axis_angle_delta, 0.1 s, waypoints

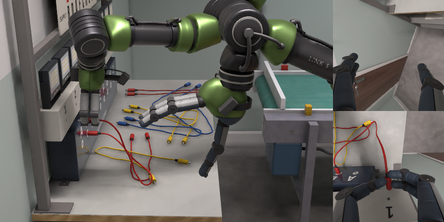R 594 -1 192, 7 5 -100, -8 100 5, 4, tips 0 -12 126, 12 8 130, -12 11 129. L 389 252 260, 71 7 -70, -70 -7 -71, 126, tips 0 75 145, 12 -74 147, -12 -74 147. Base. Camera 367 1064 645, 5 -93 -37, -100 -4 -2

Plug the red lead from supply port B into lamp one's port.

right position: 1.5 0.0 0.3; rotation: 0.94 0.34 -0.01 0.2; gripper: 0.0; thumb: 0.0 1.1 -0.7; index: 0.0 -1.0 -0.6; middle: 0.0 -0.9 -0.5
left position: 0.0 -0.1 0.0; rotation: 0.21 0.97 -0.13 0.1; index: 0.0 0.0 0.0; middle: 0.0 0.0 0.0
base: 0.0 0.1 0.0
